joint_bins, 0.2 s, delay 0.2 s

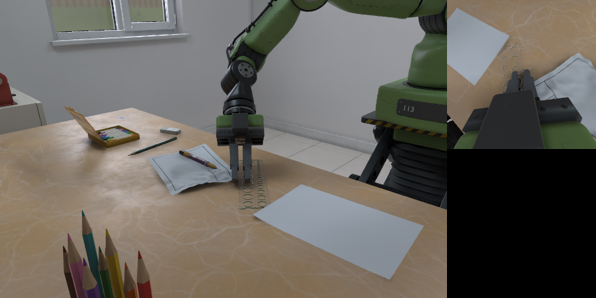R joints 42 74 -6 74 -54 20 -65, 499 -180 19, 48 50 -72, 72 -70 0, 13. Torso joints 179. Camera 901 219 294, -62 -69 -36, -74 68 -3

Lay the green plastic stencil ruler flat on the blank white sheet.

128 129 128 127 128 128 128 24 128
